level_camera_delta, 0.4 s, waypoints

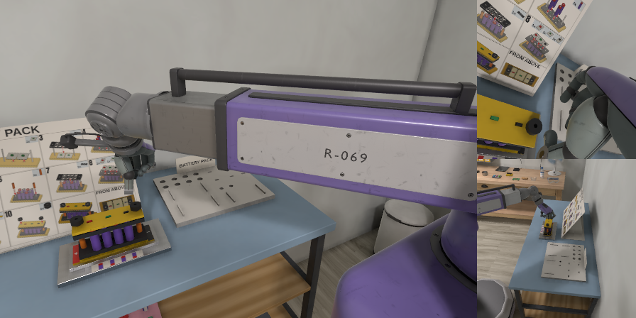R -240 331 567, 0 100 -1, -17 1 98, 24, tips 16 19 106, 16 78 105, 6 36 86, -9 32 79, -18 32 70. Base. Camera 1317, 0 42 91, 100 0 0

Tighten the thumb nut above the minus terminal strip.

R500485500500500500499t500500500i500501500m500500500r500500499l500500501 B500500500
